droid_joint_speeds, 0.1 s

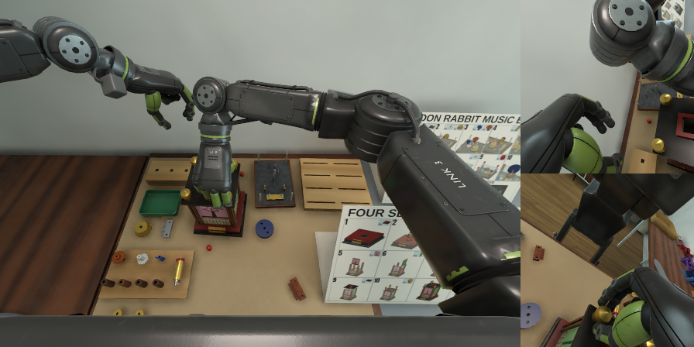R joints 82 -2 -91 71 118 -95 -102, 355 82 219, 0 0 -100, -100 8 0, 21, tips 15 27 124, 24 63 126, 7 63 126, -10 40 66, -21 39 60. L joints 121 55 -124 104 112 -40 -11, 500 197 323, 1 -2 -100, -64 77 -2, 37, tips 15 -21 124, 24 -73 126, 6 -72 125, -10 -41 66, -21 -39 60. Torso joints 473. Base. Head 0 55. Camera 96 3 681, 57 0 -82, 0 -100 0

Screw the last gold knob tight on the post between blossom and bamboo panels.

[-0.11, 0.73, 0.12, 0.92, -0.17, 1.20, 1.79, 0.96, 0.000, 0.025, -0.021, 0.000, -0.016, -0.010, -0.010, -0.006, -0.011, 0.000, 0.000, 0.000, 0.000, 0.000, 0.000, 0.01, 0.00, 0.00, 0.01, -0.01, 0.00, 0.01, 0.62, 0.000, 0.000, 0.000, 0.000, 0.000, 0.000, 0.000, 0.000, 0.000, 0.000, 0.000, 0.000, 0.000, 0.000, 0.000, 0.000, 0.000, 0.000, 0.00, 0.00, 0.00]
